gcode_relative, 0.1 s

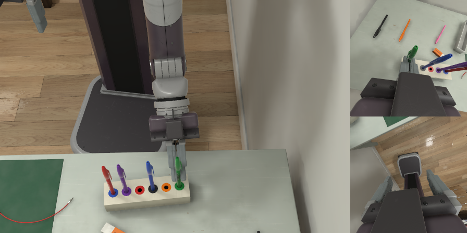R 347 -30 268, 0 0 -100, 0 -100 0, 94. L 550 328 84, 74 19 -64, 25 -97 0, 6. Camera 920 412 847, -55 -12 -83, -16 99 -4

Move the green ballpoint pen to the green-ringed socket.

T2 G91 G1 X0.1 Y0.0 Z-1.6 A0.0 B0.0 C0.0 S0.2
